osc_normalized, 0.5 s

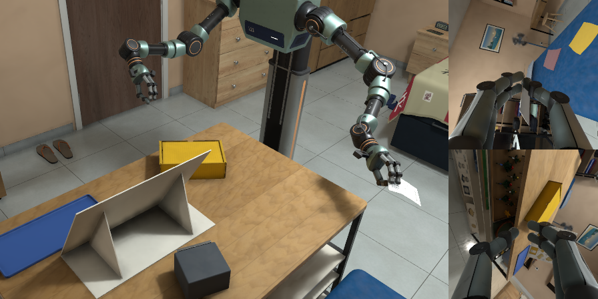R 675 -107 136, 15 77 -61, -25 63 73, 13, tips 0 -16 145, 12 15 147, -12 15 147. L 478 843 186, 58 81 -7, 11 -17 -98, 0, tips 0 6 145, 12 -6 146, -12 -8 146. Base. Camera 1602 1174 955, -61 -56 -56, -71 70 7

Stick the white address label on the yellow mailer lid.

[0.000, 0.000, 0.000, 0.000, 0.000, 0.000, 0.79, 0.000, 0.000, 0.000, 0.000, 0.000, 0.000, 0.000, 0.000, 0.000, -0.003, -0.001, 0.002, 0.000, 0.000, 0.000, 1.00, 0.000, -0.001, 0.000, 0.000, 0.000, -0.001, 0.000, 0.000, 0.000, 0.514, -0.829, 0.485]
